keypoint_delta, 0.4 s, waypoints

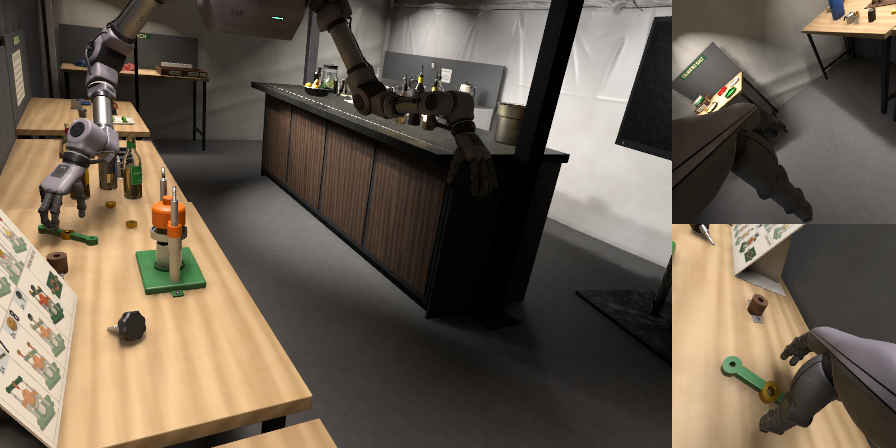R -637 494 1166, 0 100 0, -27 0 -96, 81, tips 15 -1 125, 25 95 125, 5 95 125, -11 40 66, -27 38 59. L 379 316 1253, 0 100 0, -45 0 89, 96, tips 15 12 123, 26 -105 124, 5 -106 125, -16 -106 122, -40 -102 103. Base. Camera 548, 4 35 94, 99 -11 0

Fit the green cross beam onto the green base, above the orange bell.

R497508501500500496500499505t500500500i500500500m500501500r500500499l500500500 L500500500
